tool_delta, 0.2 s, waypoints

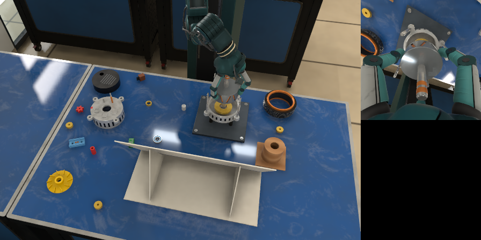R 147 815 794, 0 100 0, -95 0 30, 80, tips 0 -47 152, 43 25 152, -41 24 152. Base. Camera 981, -1 78 63, 100 1 0

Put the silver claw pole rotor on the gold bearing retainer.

R499501499500500500485t500540485i450471473m548472474 B500500500
